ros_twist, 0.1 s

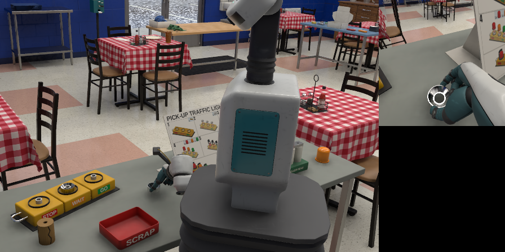R 350 -431 39, 58 1 -82, 1 -100 0, 28, tips 15 16 124, 14 75 125, 6 43 69, -10 41 62, -21 40 55. Base. Camera -22 951 854, 16 -92 -37, -98 -19 4

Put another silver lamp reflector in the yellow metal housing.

twist: {linear: {x: 0.132, y: 0.098, z: 0.169}, angular: {x: 0.01, y: 0.00, z: 0.26}}
gripper: {position: 0.013}
thumb: {thumb_x: 0.000, thumb_y: 0.000, thumb_z: 0.000}
index: {index_x: 0.000, index_y: 0.000, index_z: 0.000}
middle: {middle_x: 0.000, middle_y: 0.000, middle_z: -0.018}
ring: {ring_x: 0.001, ring_y: 0.005, ring_z: -0.013}
little: {little_x: -0.006, little_y: 0.000, little_z: -0.016}
cmd_vel: {linear: {x: 0.000, y: 0.000}, angular: {z: 0.00}}
